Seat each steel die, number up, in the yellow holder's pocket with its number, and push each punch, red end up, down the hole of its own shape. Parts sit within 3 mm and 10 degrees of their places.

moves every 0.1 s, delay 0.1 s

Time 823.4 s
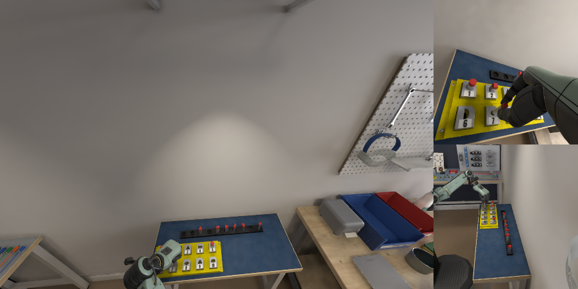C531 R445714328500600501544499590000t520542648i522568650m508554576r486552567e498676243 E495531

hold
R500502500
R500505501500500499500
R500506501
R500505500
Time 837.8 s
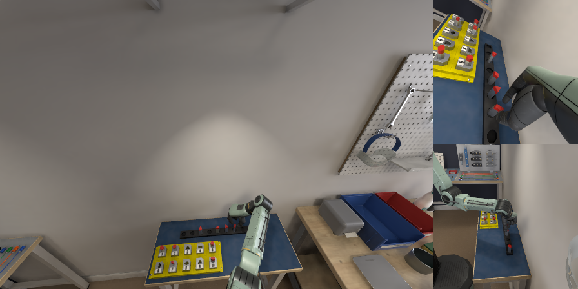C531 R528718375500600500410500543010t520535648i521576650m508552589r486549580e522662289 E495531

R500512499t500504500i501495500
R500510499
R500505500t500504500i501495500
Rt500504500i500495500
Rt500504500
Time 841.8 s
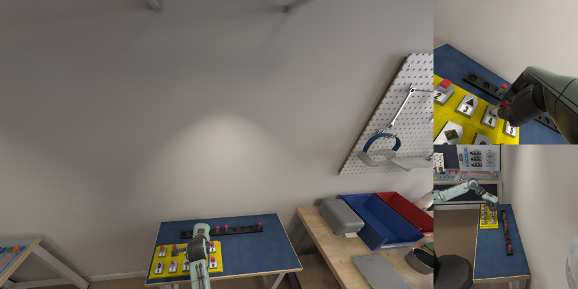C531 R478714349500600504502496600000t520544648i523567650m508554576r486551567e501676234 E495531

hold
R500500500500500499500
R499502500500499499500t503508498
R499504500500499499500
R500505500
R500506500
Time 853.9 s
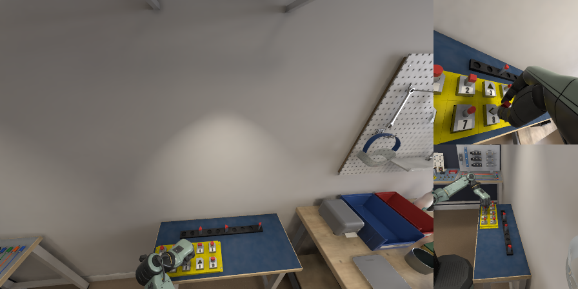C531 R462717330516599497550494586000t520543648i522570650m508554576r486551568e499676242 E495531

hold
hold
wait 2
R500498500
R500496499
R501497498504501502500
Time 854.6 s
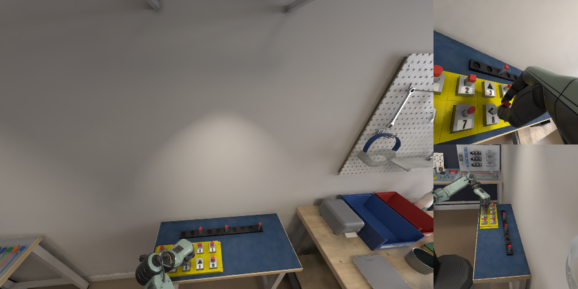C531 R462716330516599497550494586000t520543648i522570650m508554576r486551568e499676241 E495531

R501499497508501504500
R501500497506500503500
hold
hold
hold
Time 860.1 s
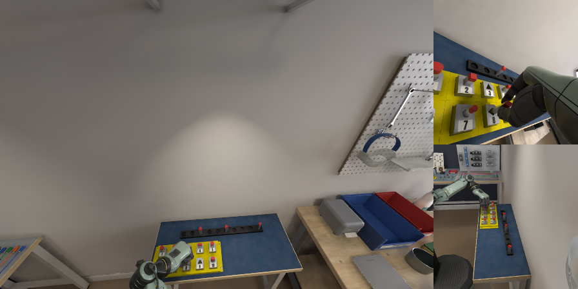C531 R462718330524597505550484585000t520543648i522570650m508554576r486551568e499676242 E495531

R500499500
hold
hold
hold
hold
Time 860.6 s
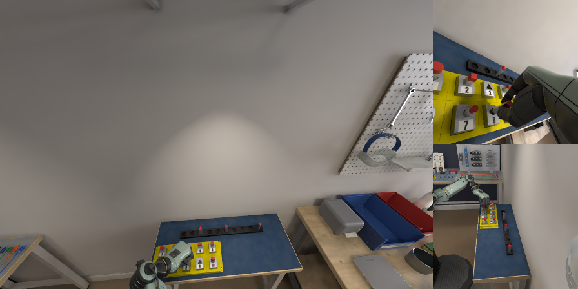C531 R462718330524597504550484585000t520543648i522570650m508554576r486551568e499676241 E495531

R500499500
R500498500
R500497500t501509497i501493498
R500497500499500501500
R500498500498500504500
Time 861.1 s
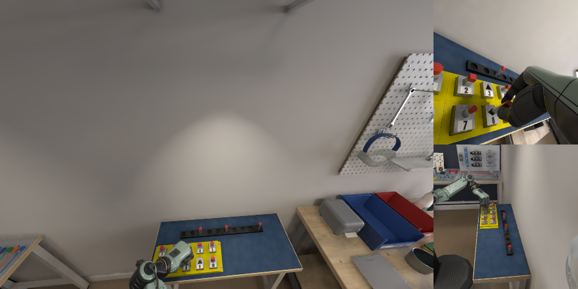C531 R462717330524597504550484585000t520543648i522571650m508554576r486551568e499676241 E495531

R499499500498500506500
R499500500498500505500
R500501500498500504500
hold
hold
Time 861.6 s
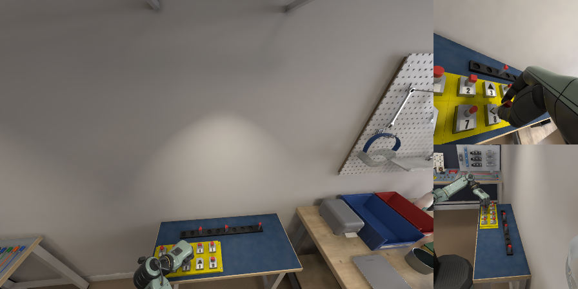C531 R461718330515599500551492585000t520543648i522571650m508554576r486551568e500676241 E495531

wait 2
R499501500500501500500
R499503500
R500505500
R501506500
R500505500
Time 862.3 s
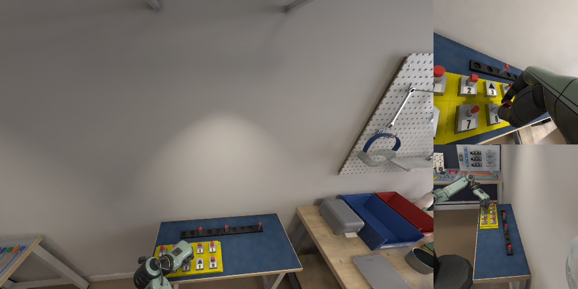C531 R461719330515599500552492585000t520543648i522571650m508554576r486551568e500676241 E495531

R500505500
R500505500
R500506499
R500505499
R500505500
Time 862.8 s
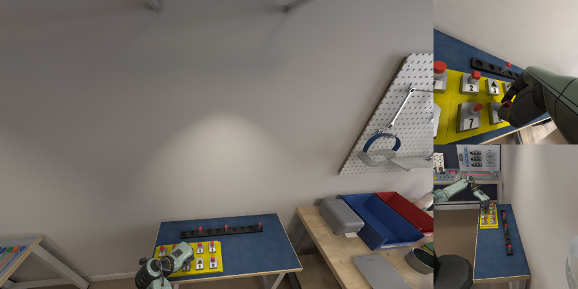C531 R461722330516599500552492585000t520543648i522571650m508554576r486551568e500676240 E495531

R500504500
R500503500
R500502500
hold
hold
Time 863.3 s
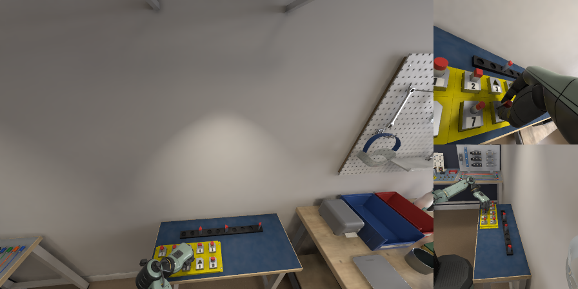C531 R461724330515599500552492585000t520543648i522571650m508554576r486551568e500676240 E495531

R500500500t500505499i500495499
Rt500501500i500499500
R500499500t500499500i500501500
R500498500
R500493500t500499500
R501487500t500499500i500501500
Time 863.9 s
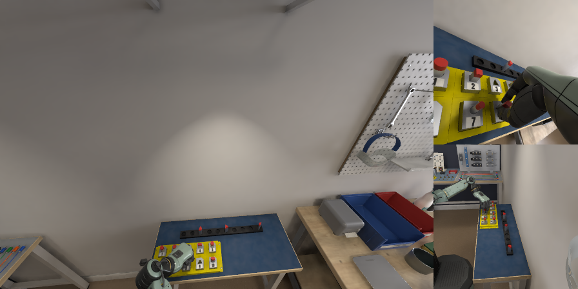C531 R461723330516599500552492585002t519542648i522573650m508554576r486551568e500676240 E495531

R507480503501504501500t500498500i500502500
R516476506501508503500t500499500i500501500
R526479511502512504500t500497500i499503500
R534486514503516505500t500496500i499503500m500500502r500499504
R537491514504518505500t500496500m500501505r500499506
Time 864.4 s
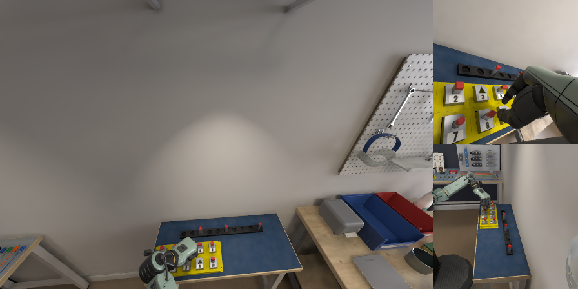C531 R468714333511599501562493578005t519540648i521574650m508554576r486551568e500676241 E495531

R537494514504518504500m500499506r500499506
R537495515505517504500t501498501i500501500m500498509r500499506
R537496515505517504500r500499506
R537497514505518503500m499500506r500499505
R537498514506518502500r500499503
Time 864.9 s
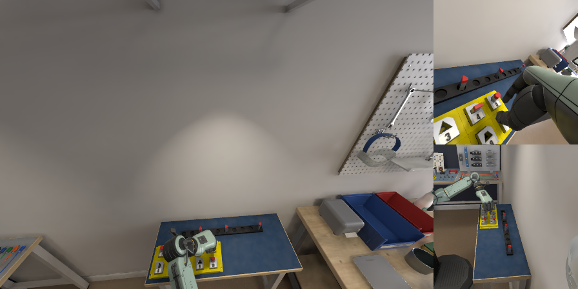C531 R490710342501600507586495550011t520535649i521578650m508552586r486549578e499676243 E495531

R536499514506518502500m500500503
R536499514506518502500
R536499514507518502500m500500501
R536499515507518501500
R536499515507518500500
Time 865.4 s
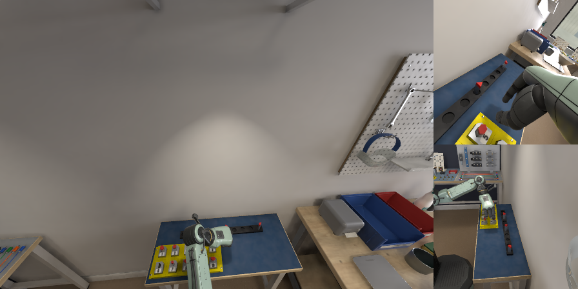C531 R508709349500599517598497521011t520535649i521578650m508552590r486548580e498676248 E495531

R536499515507518500500
R535500515507518500500
R535499515507518500500
R536500514507518499500
R536500515507517498500
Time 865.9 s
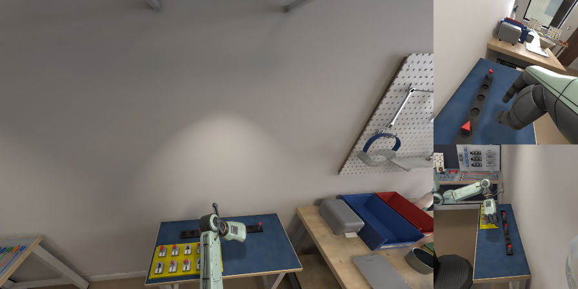C531 R528708358506596529599498487011t520535649i521578650m508552590r486548580e498675258 E495531

R535501515507517498500
R534501515507518498500
R534502515507518497500
R534503515506517497500
R532506514505516497500
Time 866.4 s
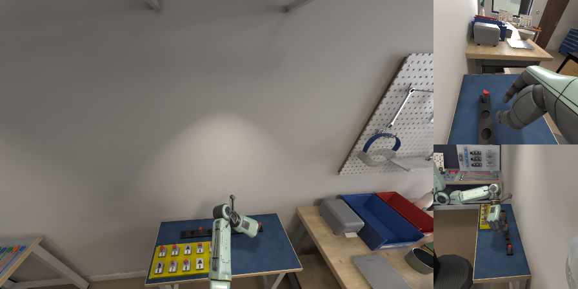C531 R551709367521590537587500451011t520535649i521578650m508552590r486548580e503671274 E495531

R528507512505514497500
R519509508504510497500
R510508504502506498500
R504505502
hold
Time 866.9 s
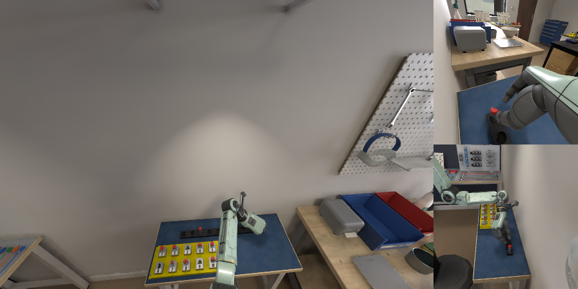C531 R562713372532587538576500435011t520535649i521578650m508552590r486548580e505668283 E495531

hold
R503507505
R507514510
R508515510
R506513507
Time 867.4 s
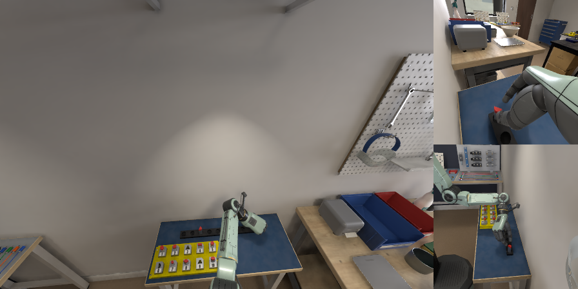C531 R565717375533587538576500435011t520535649i521578650m508552590r486548580e507666286 E495531

R503511504
R501510501t500503500i500498500
R500508499t499506500i500494500
R500505500
R499503500t500506500i501494500
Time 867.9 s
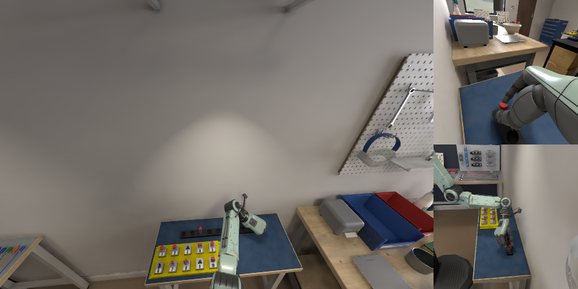C531 R566722377533587538576500435008t520537649i521576650m508552590r486548580e507665288 E495531

Rt500505500i501494500
R500500499t501504499i501495499m500500499r500500499
Rt500501500i500498500m500501500r501500500
Rt500505498i500496498m500500499r500500499
Rt501509498i501492498m500500497r500500497
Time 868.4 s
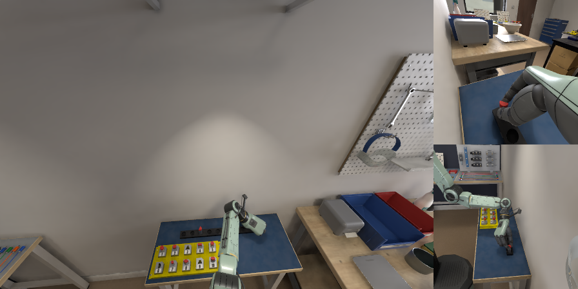C531 R566723376532587538576500435000t520542649i522569650m508553589r487548579e507665288 E495531

R500497500t501512496i502489496m500500496
R500492500t501510497m500500496r500500496
R501488495500497500500t501511497m500500496r500500497
R502485487500493500500m500500496r500500497
R504484478501488501500m500500496r500500497
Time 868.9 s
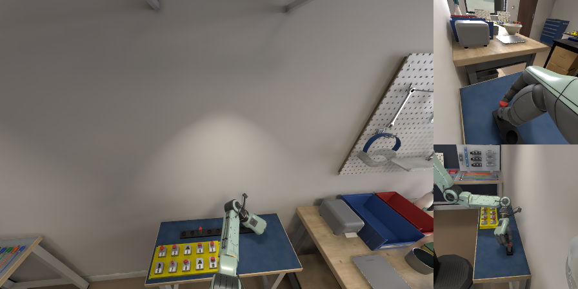C531 R566720376532587539577500437000t519544649i522568650m508553584r487548575e507666285 E495531

R506486471501485501500
R507494468501484501500t502510497m500500496r500501497
R507503469501483500500
R506509471501484500500m500500497r500501497
R505512474501486500500m500501497r500501497
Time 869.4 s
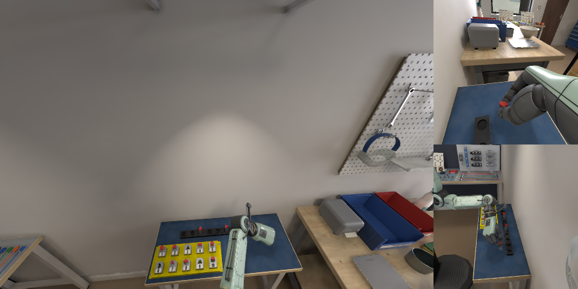C531 R568716361518587546592502461000t519544649i522569650m508553579r487549571e505674261 E495531

R504512480500489500500
R502509487500493500500
R501506493r500502499
hold
R500501499
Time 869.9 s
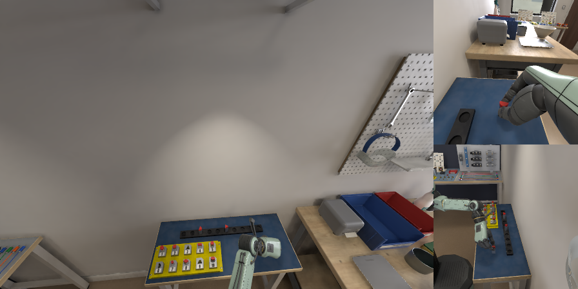C531 R570721352509587549597503478000t519544649i522569650m508554576r487551568e502676247 E495531

hold
hold
R500501500500501500500
R500503501500504501500
R500505501500506502500
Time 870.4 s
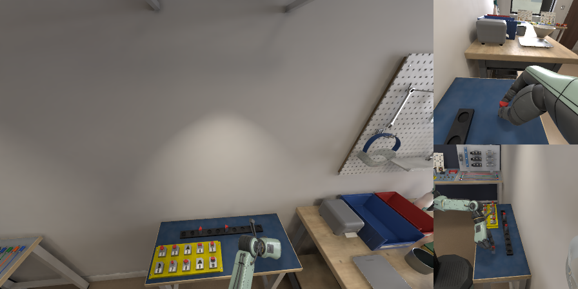C531 R570721352509587549597503477000t519544649i522569650m508554576r487552567e502676247 E495531

R500505500
R500504500
R500504500t503510497i501490497
R500503500
hold
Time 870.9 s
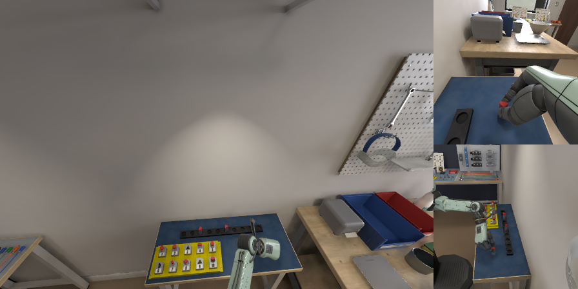C531 R570724352510587549596504472000t519544649i522569650m508554576r487552567e502676249 E495531

R500501500
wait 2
Rt501505499i501495499
R500500500t499500500i500499500
Rt500499500i500501500
R500499500
R500494500t501500500i500501500
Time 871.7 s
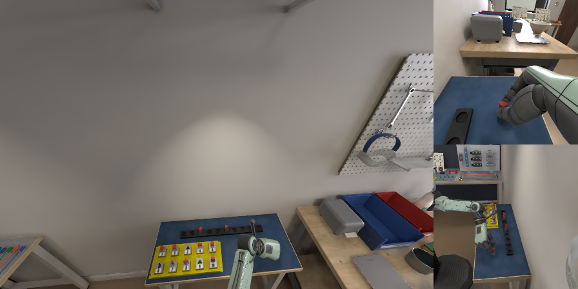C531 R570724352510587549596504472000t519543649i522570651m508554576r487552567e502676249 E495531

R500489500t501499500i500501500
R500484500497499500500t500495499i499505499m500500501r500500501
R501481500494498501500t500499499i500501499m500500502r500498504
R502485501489497502500t500497500i500503500m500500502r500498505
R502490501485496503500t500495500i499505500m500497506r500499506
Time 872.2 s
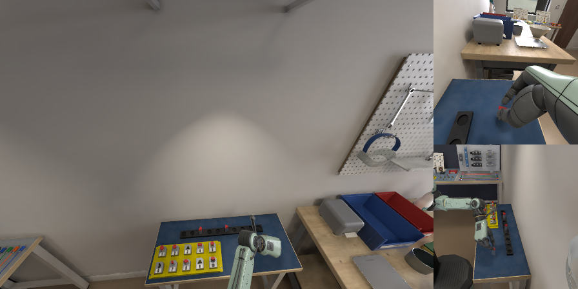C531 R570718351509589545596504473005t519540648i521573650m508554576r487552568e503676251 E495531

R501492501484496503500m500496507r500499507
R500494501484496502500t500496500i499503500m500499508r500499506
R499496500485496502500m500501506r500498505
R499497500487496502500m500502504
R500499501491497501500m500500503
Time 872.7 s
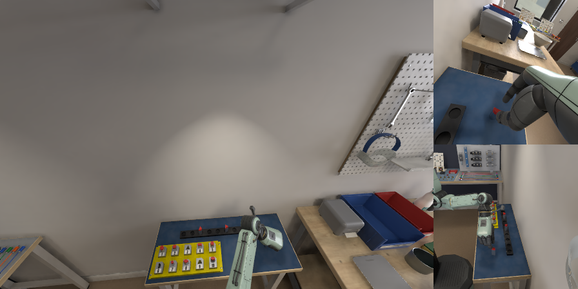C531 R570714350502599516598501480011t519535649i520578650m508552587r487549579e508673265 E495531

R500500501494498500500m500500502
hold
R500500500m500501501
hold
hold
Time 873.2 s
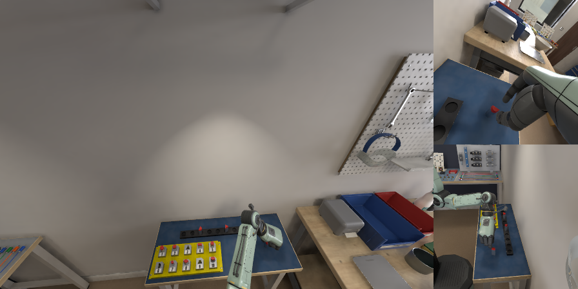C531 R570714350502600508598500483011t519534649i520578650m508552589r487548579e509673267 E495531

R500509503
R500517506
R500518506
R500516504t500501500i500498500
R500513501t500505500i501495500
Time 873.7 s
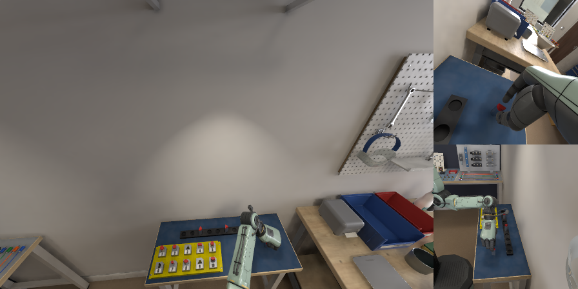C531 R570722352502600508598500482011t519534649i520578650m508553589r487548579e509672268 E495531

R500509499
R500505499t500504500i501495500
Rt500504500i500495500
Rt500504500i500495500
Rt500504500i500496500
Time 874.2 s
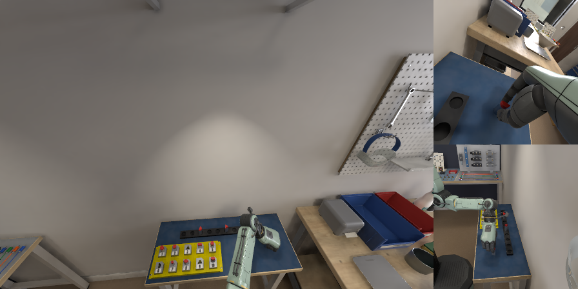C531 R570724352502600509598500482002t520540649i521571650m508553589r487548579e509673268 E495531

Rt500501500i500499500
Rt500504498i501495498m500500499r500500499
Rt501507498i502492497m500499496r500500497
Rt501509497i502490497r500500496
Ri501492497m500500496
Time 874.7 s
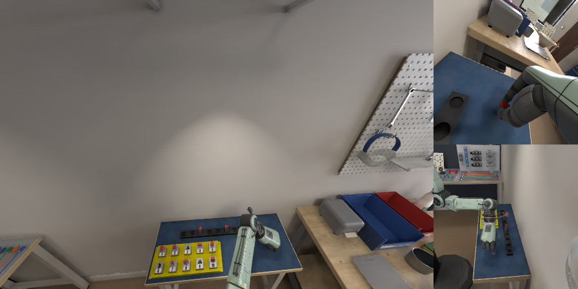C531 R570724352502600509598500482000t520543648i522568650m508552586r487548577e509673268 E495531

Rt501509497i501491497m500500496r500500497
Rm500500496r500500497
Rm500500496r500500497
R499496500500499500500m500500496r500501497
R498491500500498500500m500500496r500501497
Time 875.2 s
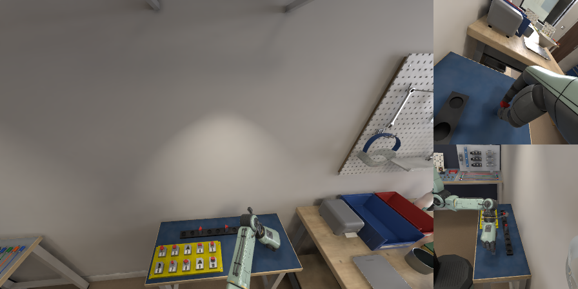C531 R570724352502600508599500483000t519543648i522568650m508552580r487548572e509673267 E495531

R493487499500495500500
R485484498500490501500m500501497r500501497
R478485497500485501500
R474488496500482501500
R473490496500482501500m500501499r500502499
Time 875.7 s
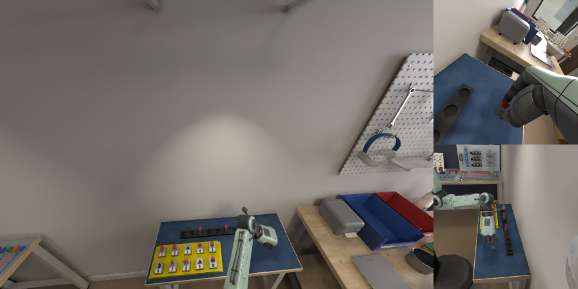C531 R561716351499600508600501505000t519543648i522568650m508553576r487550568e505675260 E495531

R473491497500482502500
R473493497500481502500
R473494497500481501500
R473494497500482501500
R473495496500482502500
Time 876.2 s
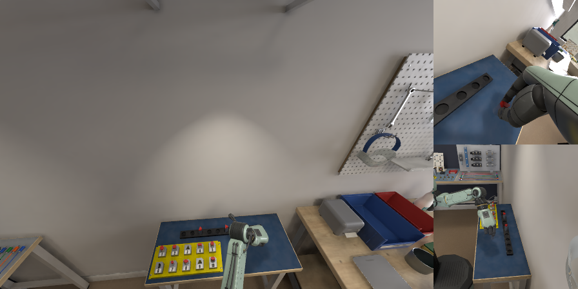C531 R545712349494600507592502539000t519543648i522568650m508554576r487552567e501676249 E495531

R473495496500481502500
R473495497500481501500
R473495497500481501500
R472496497499481502500
R472496496499482502500
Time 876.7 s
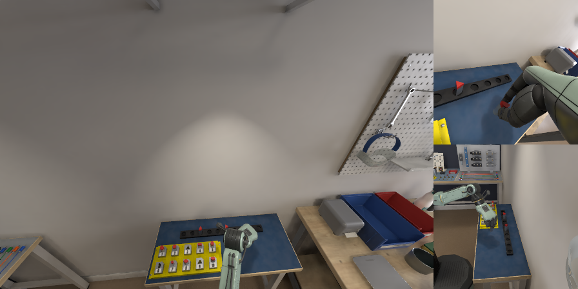C531 R530710347491600503571504570000t519543648i522568650m508554576r487552567e499676241 E495531

R473496496500482501500t502509498
R473497497500481501500
R473497497500481501500
R472496496500482501500
R472496496499482501500
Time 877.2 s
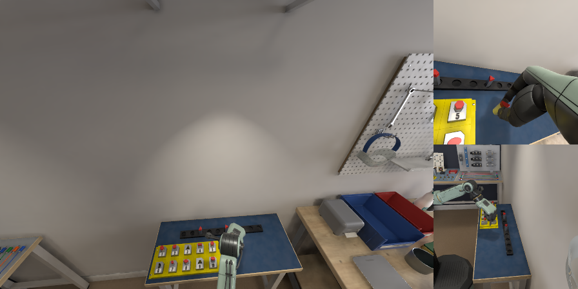C531 R516708345490600499546505589000t520543648i522568650m508554576r487552567e498676236 E495531

R472497496499481501500
R472497497500481501500
R472497496500482501500
R472497495500482501500
R472497495500481501500
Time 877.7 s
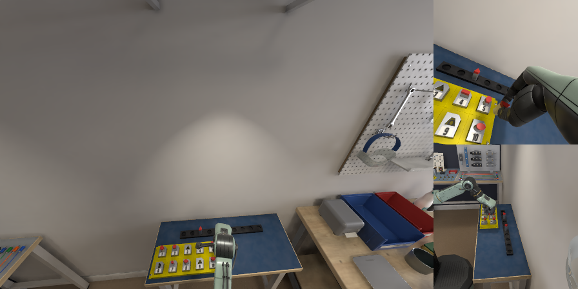C531 R500706343491600495512506599000t520543648i522568650m508554576r487552567e499676234 E495531

R472497496500481501500
R472497496500481501500
R472497495500482501500
R471498495501482501500
R471498495501481501500
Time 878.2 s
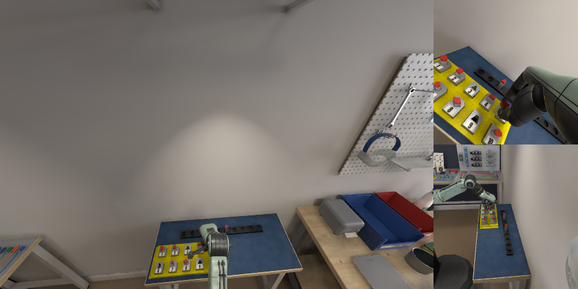C531 R483704340494600493472505596000t520543648i522568650m508554576r487552567e499676235 E495531

R472498494500481501500
R472498494500482502500
R472499495501482502500
R472499495501481501500t503509497
R472499494500481501500
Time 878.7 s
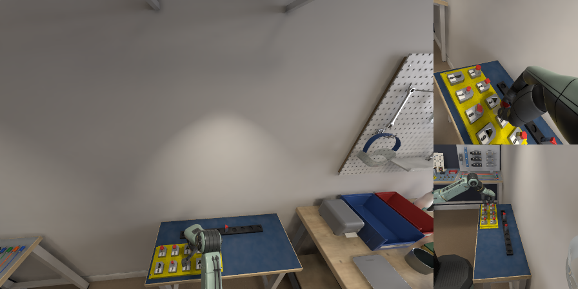C531 R469704337495600493443503582000t520543648i522568650m508554576r487552567e500676238 E495531

R471499494500482502500
R471499495501482502500
R472500495501481502500
R473501495500481502500
R472502494500482502500
